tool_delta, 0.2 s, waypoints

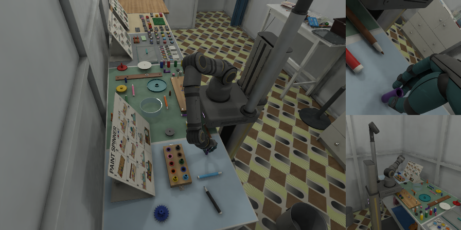R 222 821 502, 0 100 1, 94 0 34, 10, tips 13 26 104, 20 50 106, 5 49 106. Base. Camera 858, 4 74 67, 100 -5 0

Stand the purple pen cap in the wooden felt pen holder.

R500500500500500500498t500501500i500499500m500499500 B500500500
